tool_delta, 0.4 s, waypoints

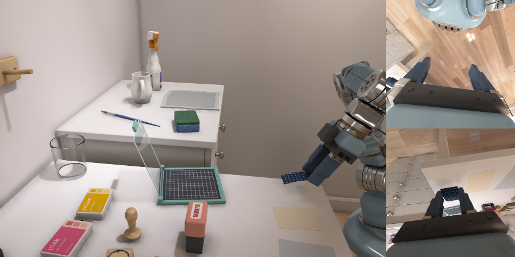R 280 373 604, -47 88 3, -6 0 -100, 38. L 578 274 532, 0 100 0, 61 0 -79, 94. Camera 1179, 1 40 92, 100 -2 0

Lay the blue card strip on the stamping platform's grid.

R352494572495492491496 L500500500
